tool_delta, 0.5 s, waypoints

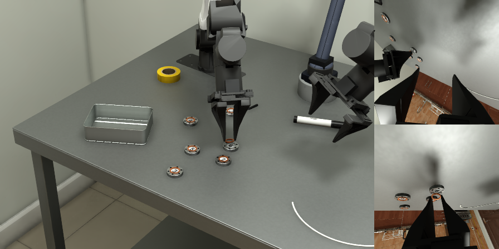R 89 741 1145, 6 81 -58, 100 0 10, 20. L 279 673 1082, -64 77 -4, 54 40 -74, 75. Camera 771, 0 53 85, 100 0 0

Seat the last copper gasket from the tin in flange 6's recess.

R502504507501500500490 L500500500
